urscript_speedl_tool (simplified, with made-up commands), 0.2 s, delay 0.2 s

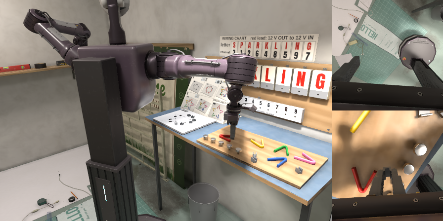R 301 496 996, 0 100 0, -38 0 -92, 15. L -530 239 1438, 0 100 0, 92 0 -40, 110. Base. Camera 571, -2 33 94, 100 5 0

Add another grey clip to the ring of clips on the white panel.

right: speedl(in_tool([-0.200, -0.104, -0.002, 0.00, 0.00, -0.04]), a=5)
right: rq_move(255)
left: speedl(in_tool([0.000, 0.000, 0.000, 0.00, 0.00, 0.00]), a=5)
left: rq_move(0)
set_base([0.000, 0.000, 0.00])
